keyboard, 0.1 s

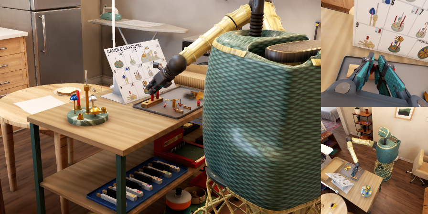R -31 622 2047, -52 68 52, 71 0 71, 13. Base. Camera 708, 1 33 94, 100 -2 0

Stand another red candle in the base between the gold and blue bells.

> r2 x13
